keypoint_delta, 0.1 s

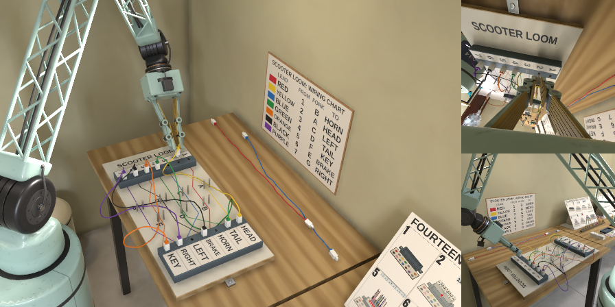R -152 927 1308, 26 76 -60, 87 9 48, 12. Camera 1029, 2 59 81, 100 -4 0

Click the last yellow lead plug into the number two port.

R494508492523500509502496498
